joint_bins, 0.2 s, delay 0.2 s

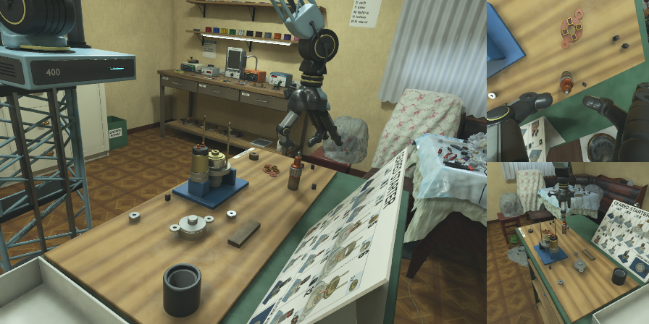R joints -7 50 20 90 -22 42 -16, 753 268 153, 1 2 -100, 60 80 2, 50, tips 0 -38 159, 30 122 159, 0 36 161, -30 123 159. Torso joints 629. Base. Camera 913 -564 426, -35 86 -38, 91 41 10

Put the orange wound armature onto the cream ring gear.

128 128 128 128 128 128 128 84 128 128 128 128 128 128 128 128 128 128 128 128 128 128 128 128
